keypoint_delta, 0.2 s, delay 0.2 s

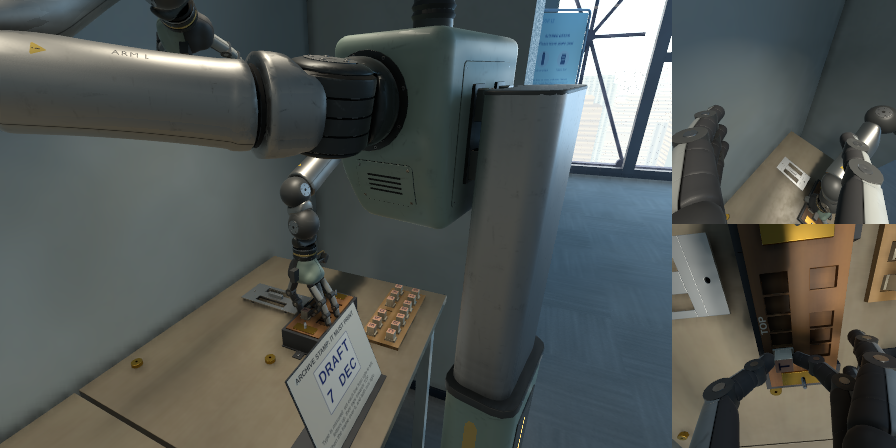R -91 563 819, -2 100 -8, 88 -2 -48, 18, tips 0 -19 145, 23 78 145, 0 17 146, -23 78 145. L -273 -34 818, -14 43 89, 99 1 15, 126, tips 0 76 145, 23 -74 147, 0 -74 147, -23 -74 147. Base. Camera 1423, -1 37 93, 100 3 0

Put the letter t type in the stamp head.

R500497500485501508514501493t500490500i500512494m500509500r500512494 L500500500500500500500500500
